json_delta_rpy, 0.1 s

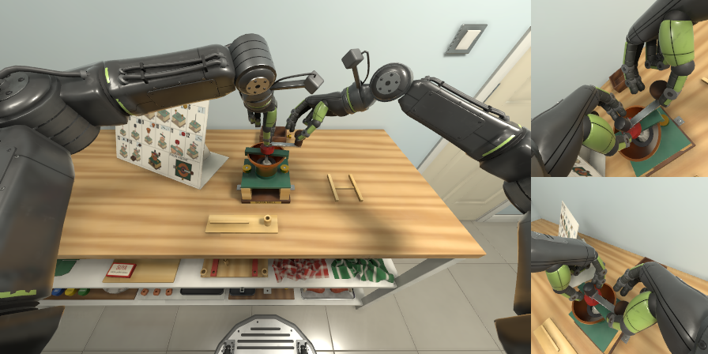R 540 -81 226, -22 60 -77, 94 34 0, 37, tips 15 21 124, 24 73 125, 6 73 126, -10 41 66, -22 39 59. L 531 -6 214, -1 0 -100, -99 11 1, 28, tips 15 -25 124, 23 -68 125, 6 -69 125, -10 -40 66, -21 -39 59. Base. Head 0 46. Camera 105 -1 498, 70 0 -72, 0 -100 0

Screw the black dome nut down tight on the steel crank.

{"right": {"position": {"x": -0.1, "y": -0.3, "z": 0.0}}, "left": {"position": {"x": 0.4, "y": -0.7, "z": 0.1}, "rotation": {"roll": 0.0, "pitch": 0.0, "yaw": -0.6}, "grip": 0.20, "thumb": {"thumb_x": 0.0, "thumb_y": -1.1, "thumb_z": 0.0}, "index": {"index_x": 0.0, "index_y": 1.0, "index_z": 0.0}, "middle": {"middle_x": 0.0, "middle_y": 1.2, "middle_z": 0.1}}}
